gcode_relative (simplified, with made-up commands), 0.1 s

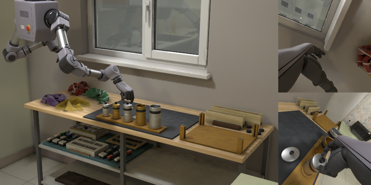R 304 -576 155, 0 0 -100, 34 -94 0, 17, tips 15 24 124, 22 69 125, 5 43 73, -11 41 65, -27 38 58. L 380 337 285, 21 55 -81, -94 -10 -31, 96, tips 15 12 123, 26 -105 124, 5 -106 125, -16 -106 122, -40 -102 103. Base. Camera -1298 -2534 970, 63 72 -28, 76 -65 1

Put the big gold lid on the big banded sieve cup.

T1 G91 G1 X6.7 Y7.9 Z3.4 A0.0 B0.0 C0.0 S17.4
T1 M100 (index) -0.3 1.0 0.0
